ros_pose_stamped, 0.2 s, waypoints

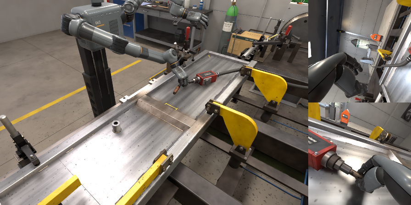R 615 211 113, 11 21 -97, 91 -41 1, 0, tips 17 43 122, 24 57 124, 6 49 121, -13 41 63. L 545 501 418, 40 61 -68, -90 14 -41, 38, tips 17 -20 124, 26 -74 125, 6 -74 124, -15 -75 121. Camera 1116 -732 787, -49 61 -63, 77 64 1
right_pose: {position: {x: 0.6153, y: 0.2105, z: 0.1130}, orientation: {x: -0.832, y: -0.542, z: -0.102, w: 0.059}}
right_gripper: {position: 0.0000}
right_thumb: {thumb_x: 0.0173, thumb_y: 0.0427, thumb_z: 0.1220}
right_index: {index_x: 0.0244, index_y: 0.0569, index_z: 0.1243}
right_middle: {middle_x: 0.0056, middle_y: 0.0487, middle_z: 0.1214}
right_ring: {ring_x: -0.0133, ring_y: 0.0409, ring_z: 0.0626}
left_pose: {position: {x: 0.5449, y: 0.5007, z: 0.4185}, orientation: {x: -0.651, y: 0.647, z: 0.079, w: 0.390}}
left_gripper: {position: 0.0382}
left_thumb: {thumb_x: 0.0167, thumb_y: -0.0195, thumb_z: 0.1238}
left_index: {index_x: 0.0260, index_y: -0.0741, index_z: 0.1247}
left_middle: {middle_x: 0.0056, middle_y: -0.0743, middle_z: 0.1244}
left_ring: {ring_x: -0.0150, ring_y: -0.0745, ring_z: 0.1213}

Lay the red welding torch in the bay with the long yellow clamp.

right_pose: {position: {x: 0.6154, y: 0.2096, z: 0.1153}, orientation: {x: -0.832, y: -0.540, z: -0.106, w: 0.061}}
right_thumb: {thumb_x: 0.0224, thumb_y: 0.0735, thumb_z: 0.1050}
right_index: {index_x: 0.0225, index_y: 0.0374, index_z: 0.1156}
right_middle: {middle_x: 0.0056, middle_y: 0.0386, middle_z: 0.1151}
right_ring: {ring_x: -0.0133, ring_y: 0.0416, ring_z: 0.0586}
left_pose: {position: {x: 0.5440, y: 0.4995, z: 0.4193}, orientation: {x: -0.650, y: 0.647, z: 0.079, w: 0.391}}
left_gripper: {position: 0.0384}
left_thumb: {thumb_x: 0.0166, thumb_y: -0.0197, thumb_z: 0.1240}
left_index: {index_x: 0.0262, index_y: -0.0742, index_z: 0.1246}
left_ring: {ring_x: -0.0152, ring_y: -0.0743, ring_z: 0.1211}
